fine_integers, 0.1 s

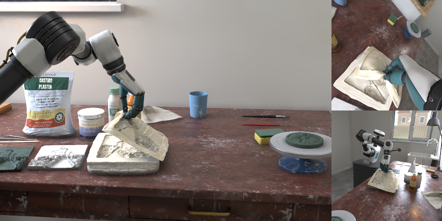R 518 -517 142, -3 24 -97, 14 -96 -24, 0, tips 12 46 124, 17 59 125, 4 56 125, -12 51 121, -28 53 109. Camera -953 -826 601, 95 12 -29, 12 -99 -1
51842,-51655,14184,-28921,-2141,201,0,1236,4552,12434,1724,5878,12499,416,5648,12535,-1221,5086,12132,-2795,5286,10935

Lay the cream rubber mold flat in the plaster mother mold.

51624,-48997,11978,-28765,-2140,202,0,2078,8732,9920,1998,3646,11518,474,4280,11924,-1234,5134,12129,-2789,5288,10937
